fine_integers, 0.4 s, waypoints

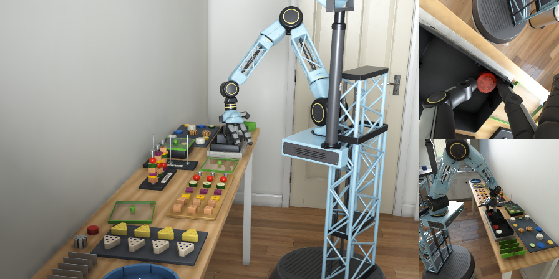R 445 236 930, -20 11 -97, -86 46 22, 39, tips 0 -37 174, 30 126 155, 0 25 191, -30 126 155. Base. Camera -1099 2315 1688, 61 -75 -27, -77 -63 0
44471,23629,92970,15554,-25815,-2927,3944,0,-3746,17447,3034,12622,15543,0,2528,19115,-3034,12623,15542,0,0,0

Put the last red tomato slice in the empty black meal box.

44479,23619,92983,15566,-25830,-2920,4813,0,-4896,17547,3034,12598,15539,0,2428,19115,-3034,12598,15538,8,0,0
